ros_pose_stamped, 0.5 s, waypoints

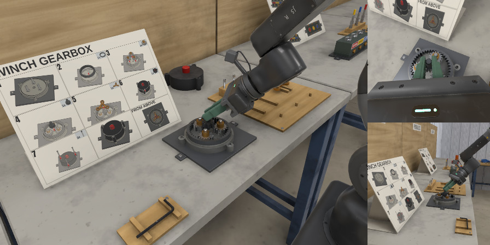R 475 -22 80, 69 32 -65, 42 -91 -1, 13. Camera 85 465 464, 59 -59 -55, -73 -68 -6
pose: {position: {x: 0.4749, y: -0.0218, z: 0.0801}, orientation: {x: -0.888, y: -0.192, z: -0.406, w: 0.094}}
gripper: {position: 0.0128}

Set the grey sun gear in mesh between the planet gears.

pose: {position: {x: 0.4747, y: -0.0224, z: 0.0754}, orientation: {x: -0.888, y: -0.193, z: -0.407, w: 0.093}}
gripper: {position: 0.0002}
